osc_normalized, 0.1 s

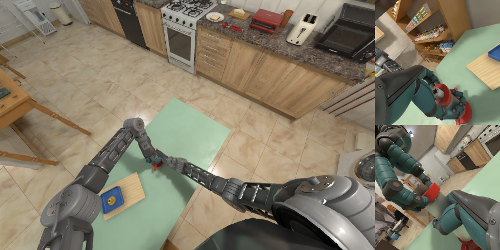R 478 112 920, 18 96 -20, 98 -19 0, 0, tips 16 41 121, 22 59 121, 4 49 122, -12 56 118. L 476 70 996, 0 -1 -100, 100 -2 0, 55, tips 16 -13 125, 25 -83 126, 6 -82 126, -10 -43 56. Base. Camera 214 -32 1740, 38 -23 -90, -51 -86 0

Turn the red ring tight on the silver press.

[0.000, 0.000, 0.000, 0.000, 0.000, 0.000, 1.00, 0.000, 0.000, 0.000, 0.000, 0.000, 0.000, 0.000, 0.000, 0.000, 0.000, 0.000, 0.000, -0.001, 0.003, -0.001, -0.002, 0.000, 0.199, -0.45, 0.000, 0.034, -0.003, -0.002, -0.031, -0.004, 0.000, -0.031, -0.003, 0.000, 0.001, 0.017, 0.000, 0.000, 0.000]
